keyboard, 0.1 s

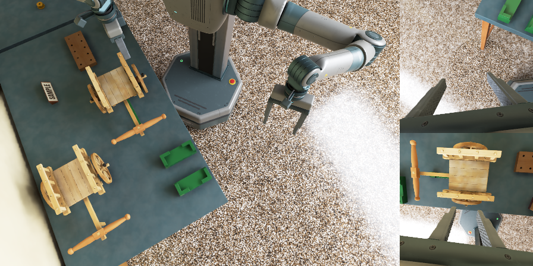R -292 859 613, 5 100 -6, -42 8 91, 51. L 293 917 329, -2 95 -30, -90 11 41, 100. Base. Camera 1136, 0 95 31, 100 0 0

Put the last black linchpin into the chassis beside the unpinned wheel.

esc
